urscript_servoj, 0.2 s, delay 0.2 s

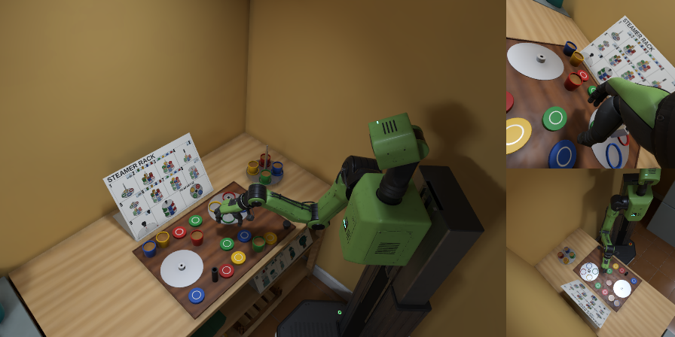R joints 8 13 118 -91 15, 494 -249 104, -2 -7 -100, 97 -25 0, 67, tips 15 6 124, 24 88 126, 7 88 125, -10 40 66. Torso joints 719. Base. Camera 439 653 1259, -2 -73 -69, -100 -1 4
servoj([0.1396, 0.2350, 2.0598, -1.5907, 0.2671])
rq_move(77)
set_thumb([0.015, 0.006, 0.124])
set_index([0.024, 0.088, 0.126])
set_middle([0.007, 0.088, 0.125])
set_ring([-0.010, 0.040, 0.066])
set_torso([0.719])
set_base([0.000, 0.000, 0.0000])

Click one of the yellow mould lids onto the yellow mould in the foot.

servoj([0.0397, -0.0055, 2.1836, -1.5790, -0.0284])
rq_move(72)
set_middle([0.007, 0.089, 0.125])
set_base([0.000, 0.000, 0.0001])
